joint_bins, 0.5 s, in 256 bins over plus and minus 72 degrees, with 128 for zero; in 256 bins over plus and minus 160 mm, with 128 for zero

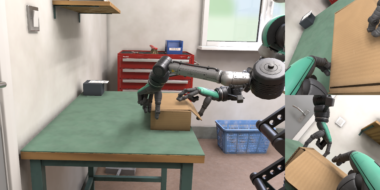R joints 31 27 -70 112 -47 -57 79, 488 49 846, 69 18 -70, 67 19 71, 96, tips 14 -18 121, 24 105 124, 7 106 125, -10 40 66, -21 39 59. L joints 65 30 -49 63 79 -67 -44, 637 153 848, 1 0 -100, -49 87 0, 70, tips 15 -4 124, 24 -91 126, 6 -89 125, -10 -41 66, -22 -39 60. Torso joints 235. Base. Camera 564 1176 1152, 11 -97 -22, -99 -11 2

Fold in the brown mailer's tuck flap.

128 128 128 127 127 129 129 240 129 132 129 128 128 128 128 128 128 128 128 128 128 128 128 128 128 128 128 128 128 128 188 128 128 128 127 129 128 128 128 128 128 128 128 128 128 128 128 128 128 128
